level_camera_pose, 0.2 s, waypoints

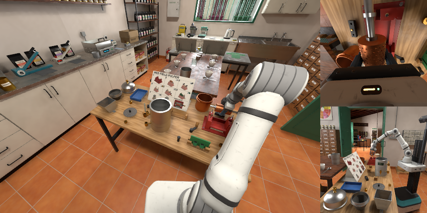R 448 547 574, -3 97 26, -40 23 -89, 59. Base. Camera 719, 0 66 75, 100 0 0
R612637393497597526460523411059 B500500500

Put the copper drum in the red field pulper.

R615642391496597524459520411049
